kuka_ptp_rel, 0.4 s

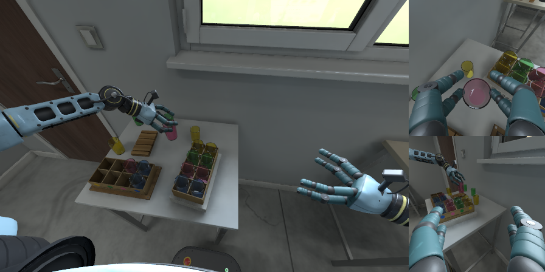R joints -25 18 40 135 -78 80 -144, 371 -247 265, 57 79 -22, 81 -58 -2, 112, tips 19 -66 131, 19 66 131, -19 66 131, -19 -66 131. L joints 95 70 -107 99 -54 41 -141, 549 223 211, 37 -64 -67, -87 -49 0, 43, tips 19 29 131, 19 -30 131, -19 -31 131, -19 31 131. Torso joints 752. Base. Camera 130 13 630, 65 11 -75, 16 -99 0

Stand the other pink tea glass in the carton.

R: PTP_REL {A1 0.07, A2 0.06, A3 -0.07, A4 -0.09, A5 -0.04, A6 -0.02, A7 0.02}
L: PTP_REL {A1 0.00, A2 20.75, A3 0.89, A4 13.64, A5 -5.11, A6 2.10, A7 1.56}
L: GRIP(42.8)
L: SET_middle({middle_x 0.0, middle_y 0.9, middle_z -0.3})
L: SET_ring({ring_x 0.0, ring_y -1.1, ring_z -0.2})
